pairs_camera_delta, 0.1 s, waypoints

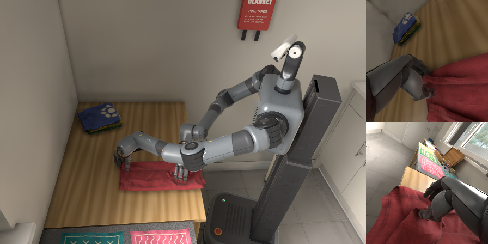R 9 263 1411, -4 86 51, -22 49 -85, 37, tips 17 20 124, 26 73 125, 6 74 124, -15 74 121. L -293 221 1440, -4 86 51, 49 46 -74, 38, tips 17 -20 123, 26 -74 124, 6 -74 125, -15 -74 121. Base. Camera 1156, 8 -76 -65

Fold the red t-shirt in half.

R: position x=+0 y=+10 z=-10 rotation rx=+1.7 ry=-0.4 rz=+0.6 thumb thumb_x=+0 thumb_y=-1 thumb_z=+0 index index_x=+0 index_y=+0 index_z=+0 middle middle_x=+0 middle_y=+1 middle_z=+0 ring ring_x=+0 ring_y=+0 ring_z=+0 | L: position x=+3 y=+12 z=-12 rotation rx=+1.9 ry=-0.1 rz=+0.4 grip=-1 thumb thumb_x=+0 thumb_y=+0 thumb_z=+0 index index_x=+0 index_y=+0 index_z=+0 middle middle_x=+0 middle_y=+0 middle_z=+0 ring ring_x=+0 ring_y=+0 ring_z=+0 | base forward=+0 left=+0 turn_left=+0.0
